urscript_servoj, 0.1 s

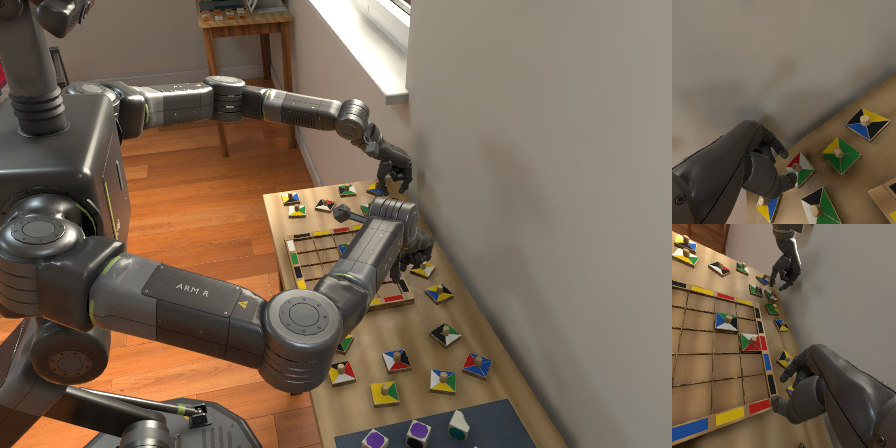R joints 80 27 -84 81 76 -51 3, 575 -31 70, 0 0 -100, 63 78 0, 11, tips 15 28 124, 15 66 125, 7 42 72, -10 42 65, -22 39 59. L joints 77 41 -78 68 57 -53 34, 666 288 51, 0 0 -100, -100 0 0, 12, tips 15 -28 125, 15 -66 125, 7 -43 74, -10 -40 66, -22 -39 60. Torso joints 255. Base. Camera 275 -806 781, 17 79 -58, 97 -22 -1
servoj([1.4030, 0.4709, -1.4665, 1.4169, 1.3190, -0.8881, 0.0602]) # right
rq_move(226) # right
set_thumb([0.015, 0.028, 0.124]) # right
set_index([0.015, 0.066, 0.125]) # right
set_middle([0.007, 0.042, 0.072]) # right
set_ring([-0.010, 0.042, 0.065]) # right
set_little([-0.022, 0.039, 0.059]) # right
servoj([1.3360, 0.7080, -1.3668, 1.1910, 1.0026, -0.9196, 0.6020]) # left
rq_move(224) # left
set_thumb([0.015, -0.028, 0.125]) # left
set_index([0.015, -0.066, 0.125]) # left
set_middle([0.007, -0.043, 0.074]) # left
set_ring([-0.010, -0.040, 0.066]) # left
set_little([-0.022, -0.039, 0.060]) # left
set_torso([0.255])
set_base([0.000, 0.000, 0.0000])

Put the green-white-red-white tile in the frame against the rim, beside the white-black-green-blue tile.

servoj([1.4112, 0.5624, -1.4740, 1.4506, 1.1611, -0.9063, 0.3616]) # right
rq_move(227) # right
set_middle([0.007, 0.043, 0.073]) # right
set_ring([-0.010, 0.041, 0.065]) # right
set_little([-0.021, 0.039, 0.059]) # right
servoj([1.3369, 0.7081, -1.3666, 1.1917, 1.0026, -0.9205, 0.6022]) # left
rq_move(223) # left
set_ring([-0.010, -0.041, 0.065]) # left
set_little([-0.021, -0.039, 0.059]) # left
set_base([0.000, 0.000, 0.0001])
